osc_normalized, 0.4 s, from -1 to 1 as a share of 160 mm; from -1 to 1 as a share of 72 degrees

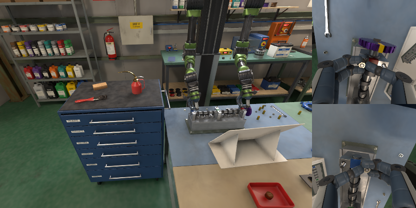R 494 -268 154, -1 0 -100, -97 -25 1, 0, tips 0 -8 129, 12 4 129, -12 14 131. L 491 103 154, -2 0 -100, 99 10 -2, 2, tips 0 11 128, 12 -12 131, -12 -5 129. Base. Camera 1371 -577 802, -83 4 -56, 6 100 -2

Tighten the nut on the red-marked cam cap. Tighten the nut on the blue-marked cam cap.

[-0.015, 0.003, 0.007, -0.003, 0.003, 0.272, 0.89, 0.000, -0.067, 0.028, 0.000, 0.032, 0.003, 0.000, 0.066, 0.020, -0.012, 0.003, 0.003, -0.003, 0.001, 0.274, 0.86, 0.000, 0.046, 0.013, 0.000, -0.056, 0.016, 0.000, -0.037, 0.008, 0.000, 0.000, 0.000]
